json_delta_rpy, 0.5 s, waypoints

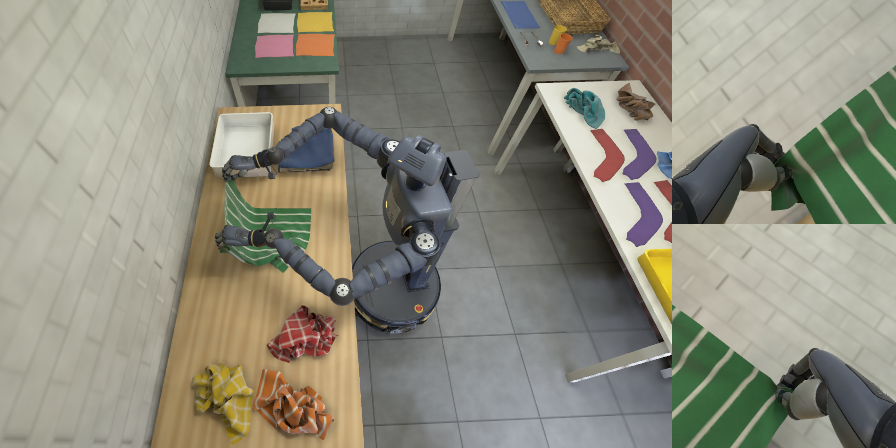R 759 -260 245, 70 7 -71, 71 4 71, 0, tips 16 46 122, 18 56 126, 4 51 125, -13 48 121, -28 49 109. L 791 21 232, 68 -18 -71, -68 21 -70, 0, tips 13 -45 124, 24 -50 126, 3 -52 126, -13 -47 122, -28 -49 109. Base. Camera 481 768 1423, -9 -52 -85, -98 18 -1

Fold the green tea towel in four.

{"right": {"position": {"x": -55.1, "y": 7.3, "z": 65.8}, "rotation": {"roll": 1.0, "pitch": 1.3, "yaw": 1.3}, "thumb": {"thumb_x": 1.9, "thumb_y": 20.1, "thumb_z": -10.4}, "index": {"index_x": 1.1, "index_y": -17.1, "index_z": -7.4}, "middle": {"middle_x": 0.7, "middle_y": -7.1, "middle_z": -3.8}, "ring": {"ring_x": 0.0, "ring_y": -0.1, "ring_z": 0.0}, "little": {"little_x": 0.1, "little_y": 0.0, "little_z": 0.0}}, "left": {"position": {"x": -51.6, "y": 8.0, "z": 64.5}, "rotation": {"roll": 2.9, "pitch": 0.5, "yaw": 6.2}, "thumb": {"thumb_x": 5.4, "thumb_y": -27.7, "thumb_z": -14.3}, "index": {"index_x": -4.9, "index_y": 16.5, "index_z": -7.7}, "middle": {"middle_x": 1.3, "middle_y": 11.1, "middle_z": -5.3}, "ring": {"ring_x": 0.0, "ring_y": -0.6, "ring_z": 0.0}, "little": {"little_x": 0.2, "little_y": -0.7, "little_z": 0.0}}, "base": {"forward": 0.1, "left": 0.0, "turn_left": 0.0}}
